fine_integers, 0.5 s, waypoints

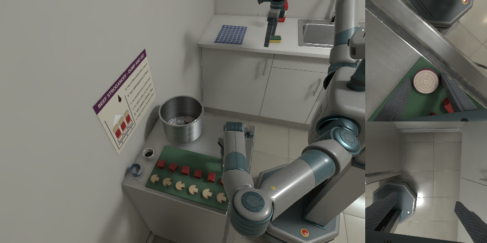R 450 -354 343, 0 0 -100, 0 -100 0, 128. L 419 317 26, 0 0 -100, -85 53 0, 66. Base. Camera 283 869 939, 38 -57 -73, -88 -47 -9
44992,-35421,34297,-31410,34,14,12800,41882,31739,2604,-15136,27471,29,6577,0,0,0

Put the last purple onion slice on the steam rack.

45010,-35401,34293,-31413,34,5,12800,41975,31788,2600,-15153,27493,48,5975,8,-15,-4
